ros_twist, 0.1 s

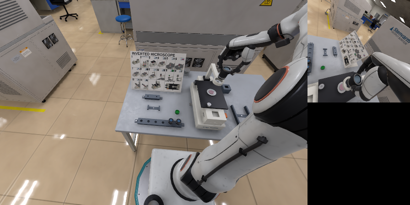R 543 -181 1066, 0 -1 -100, 71 70 0, 29, tips 21 32 176, 22 100 178, 9 64 89, -14 60 80, -31 59 72. Base. Camera 15 162 1435, 59 5 -80, 9 -100 0

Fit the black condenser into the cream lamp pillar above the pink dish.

twist: {linear: {x: 0.002, y: 0.004, z: -0.028}, angular: {x: 0.03, y: 0.01, z: 0.00}}
gripper: {position: 0.014}
thumb: {thumb_x: 0.000, thumb_y: 0.000, thumb_z: 0.000}
index: {index_x: 0.000, index_y: 0.000, index_z: 0.000}
middle: {middle_x: 0.000, middle_y: 0.000, middle_z: 0.000}
ring: {ring_x: 0.000, ring_y: 0.000, ring_z: 0.000}
little: {little_x: 0.000, little_y: 0.000, little_z: 0.000}
cmd_vel: {linear: {x: 0.000, y: 0.000}, angular: {z: 0.00}}
